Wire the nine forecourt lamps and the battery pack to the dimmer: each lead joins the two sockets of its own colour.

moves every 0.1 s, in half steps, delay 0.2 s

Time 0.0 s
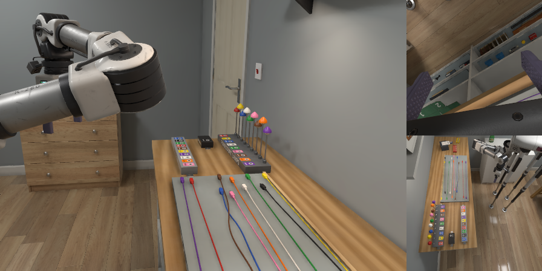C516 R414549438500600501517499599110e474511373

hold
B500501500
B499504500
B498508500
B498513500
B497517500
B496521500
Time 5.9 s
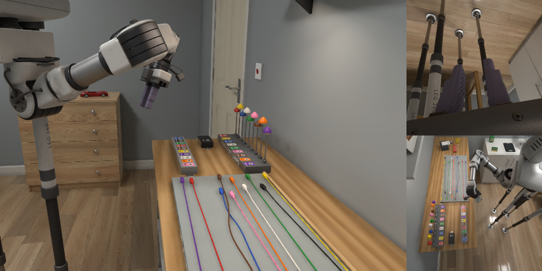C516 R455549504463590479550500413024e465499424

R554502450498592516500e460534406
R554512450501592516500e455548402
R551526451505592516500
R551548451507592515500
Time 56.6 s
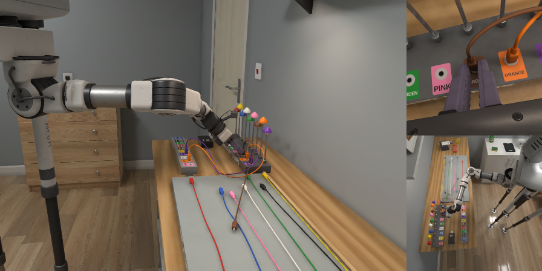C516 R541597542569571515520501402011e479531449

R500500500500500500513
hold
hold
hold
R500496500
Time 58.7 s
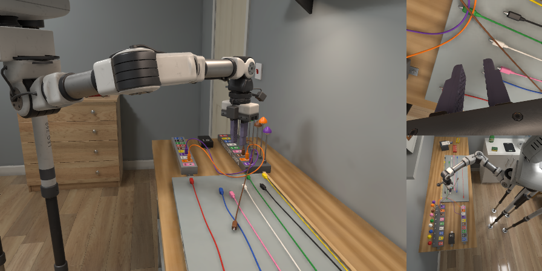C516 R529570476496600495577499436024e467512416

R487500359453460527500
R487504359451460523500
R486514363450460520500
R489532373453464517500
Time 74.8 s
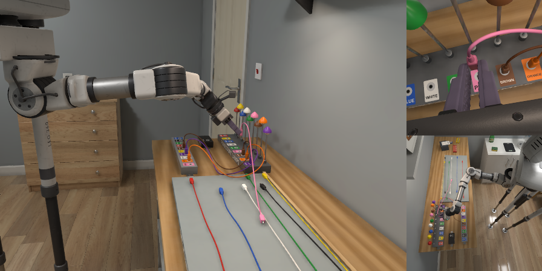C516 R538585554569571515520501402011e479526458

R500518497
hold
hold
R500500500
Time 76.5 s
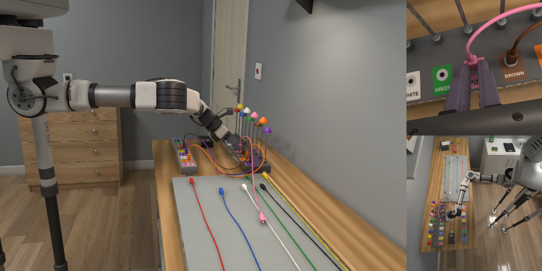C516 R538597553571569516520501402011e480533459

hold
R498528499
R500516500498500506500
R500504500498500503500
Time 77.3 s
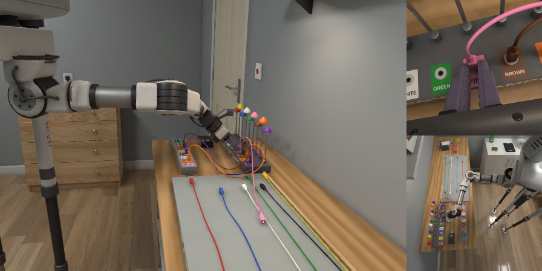C516 R538598553570570515520501402011e480533459

hold
hold
hold
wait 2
R498498499
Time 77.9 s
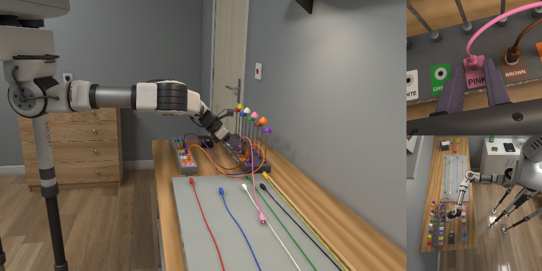C516 R538598554570570515520501402024e480533459

R497486498
R495468496
R490436493500498503500
R488410486498496506500
R487402461495490514500
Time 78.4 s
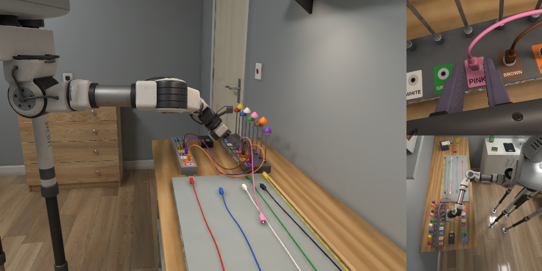C516 R537591553569570516521502402024e479529457

R489410430492480524500
R497434396488470536500
R502462372484462545500
R506484363479458549500
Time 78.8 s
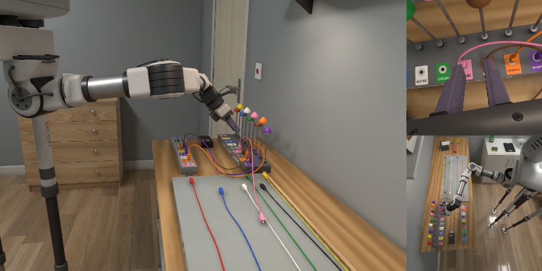C516 R535573539555581520534500406024e477518441

R509496360474456548500
R509502360471456546500
R510502358468456543500
R510502358463456540500
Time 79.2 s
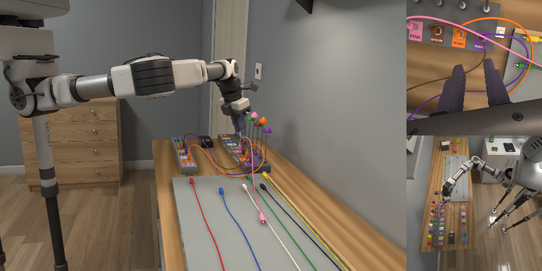C516 R536570510520597515561500421024e473517427

R510502358460456538500
R509500360458458534500
R510500358454458528500
R511500357451456526500
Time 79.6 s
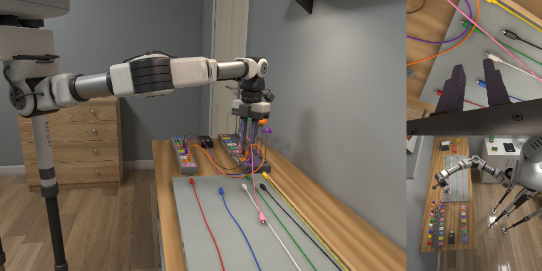C516 R539571481493599490583500444024e473515429

R510502358449456522500e497478510
R510508361450458518500e493476500
R511520364451460513500
R508546384457466508500
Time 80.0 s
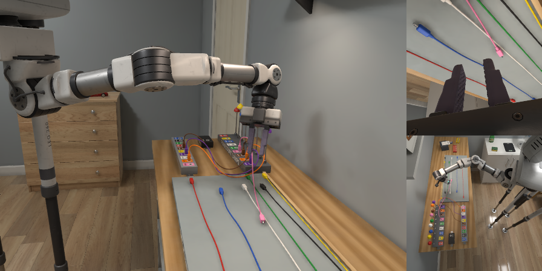C516 R541571451487587453596499473024e472511430

R508568412466472505500
R506582448479482502500
R502582477490492500500
R499564494
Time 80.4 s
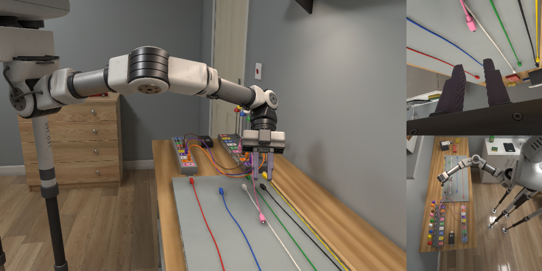C516 R542584432495573431600499492024e472515426

R500540500
R502516501500500500500
R500506500
hold
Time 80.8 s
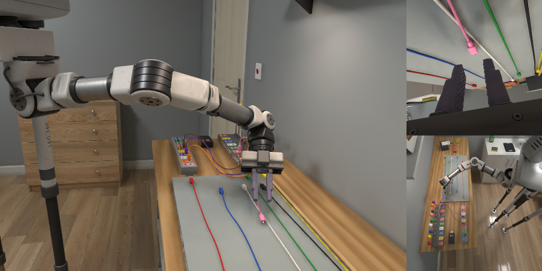C516 R542594432496572430600499493024e473520427

hold
R498504489500498500500
R498512479500494500500
R499526472500492500500
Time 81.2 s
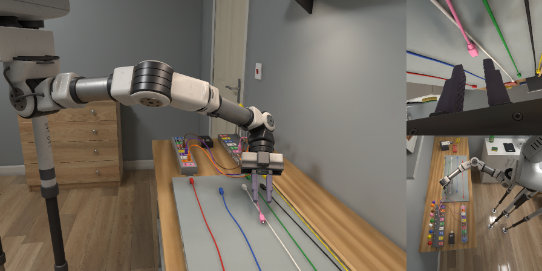C516 R542594431496572430600499494024e473520426

R499534472500492500500
R499530482
R499518494
R500508500
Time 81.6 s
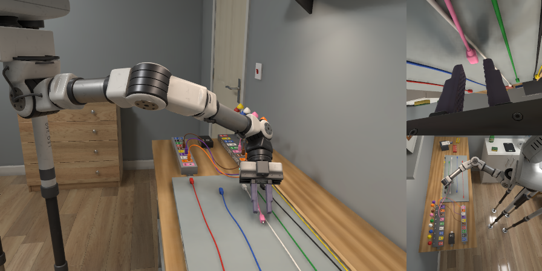C516 R542600425499572430600499499024e472522423

hold
hold
R500500500500500500476
hold
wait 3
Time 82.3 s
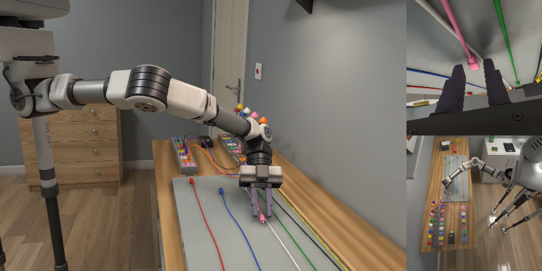C516 R542601425500572430600499499024e472522423

hold
hold
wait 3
R500486500
R499468502
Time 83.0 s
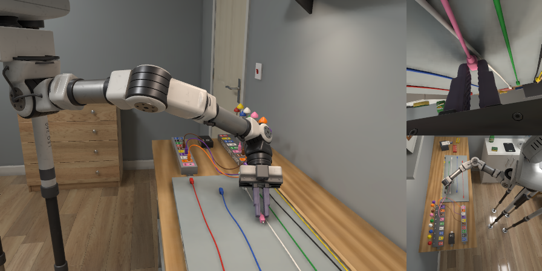C516 R542601425500572430600499499011e472522423

R498436503503502500500
R496410509506504499500
R481396529516514499500
R467398555528524499500
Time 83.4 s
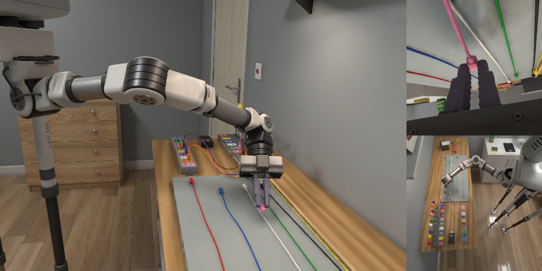C516 R541589426499573432600499498011e470515421

R451420580541536495500
R440450602552546491500
R433476612556552484500
R433494615555552479500
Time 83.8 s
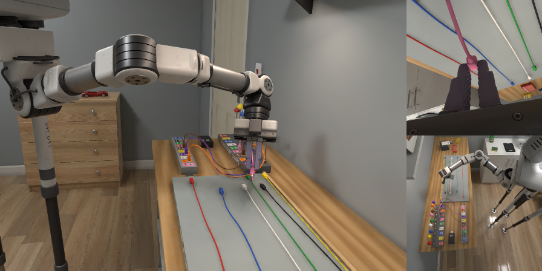C516 R532572442489589455597498474011e465506417

R430502615553552475500
R431504618553552469500
R431502618549552464500
R432500616545552459500
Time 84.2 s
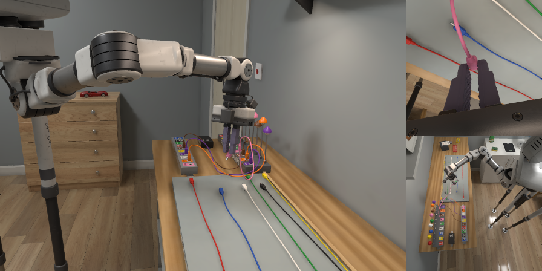C516 R517571466498600495580498440011e456505403

R433502615540550455500e470512460
R434502613536548454500e495532479
R438506611532546454500e524524515
R440512605527544453500e548506553
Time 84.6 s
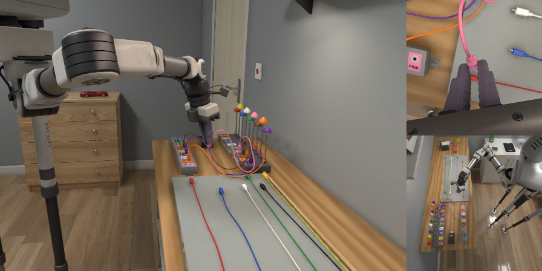C516 R503571490532593518552498415011e450507396

R446528594522540457500
R456552577514534463500
R471570553509524474500
R484580528506512485500
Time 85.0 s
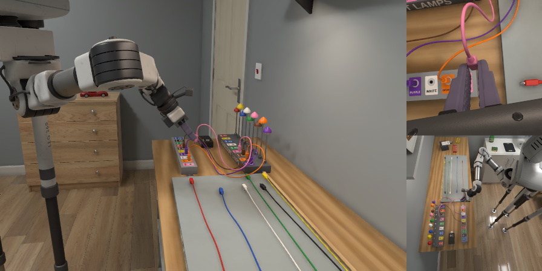C516 R492578509563576517526500403011e464511412

R493568510
R497546500
R500526500
hold
